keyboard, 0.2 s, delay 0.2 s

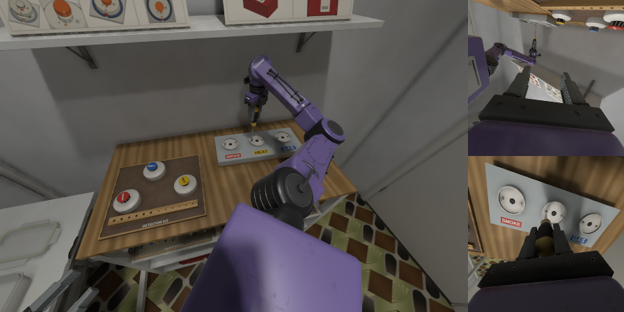R 96 435 628, 0 100 0, 79 0 61, 30. L -344 453 10, 46 6 89, -89 1 46, 60. Base. Head -62 49. Camera 647, 0 76 66, 100 0 0

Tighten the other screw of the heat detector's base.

R> d1 w1 e21 x9
